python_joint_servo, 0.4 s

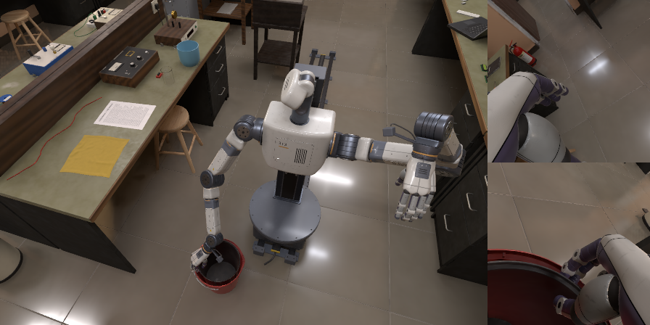R joints 21 29 -59 50 -13 -43 112, 508 -373 273, 10 -1 -99, 70 -71 8, 16, tips 15 32 125, 24 61 125, 6 65 127, -10 40 66, -21 39 59. L joints 139 62 -80 97 98 -110 37, 420 340 1149, 0 0 -100, -100 0 0, 96, tips 15 12 123, 21 -106 124, 4 -106 125, -13 -107 122, -28 -104 102. Torso joints 467. Base. Camera 979 49 1873, -61 -19 -77, -28 96 -2
right.servo_j([0.363, 0.507, -1.025, 0.877, -0.224, -0.743, 1.957])
right.gripper.move(0.016)
right.move_thumb(0.015, 0.032, 0.125)
right.move_index(0.024, 0.061, 0.125)
right.move_middle(0.006, 0.065, 0.127)
right.move_ring(-0.010, 0.040, 0.066)
right.move_little(-0.021, 0.039, 0.059)
left.servo_j([2.426, 1.088, -1.388, 1.688, 1.718, -1.924, 0.637])
left.gripper.move(0.096)
left.move_thumb(0.015, 0.012, 0.123)
left.move_index(0.021, -0.106, 0.124)
left.move_middle(0.004, -0.106, 0.125)
left.move_ring(-0.013, -0.107, 0.122)
left.move_little(-0.028, -0.104, 0.102)
torso.move(0.467)
base.move(0.000, 0.000, 0.000)

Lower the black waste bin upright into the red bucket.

right.servo_j([0.359, 0.523, -1.023, 0.913, -0.214, -0.763, 1.945])
right.gripper.move(0.012)
right.move_thumb(0.015, 0.032, 0.124)
right.move_index(0.023, 0.057, 0.124)
right.move_middle(0.006, 0.062, 0.125)
left.servo_j([2.427, 1.089, -1.388, 1.689, 1.719, -1.924, 0.637])
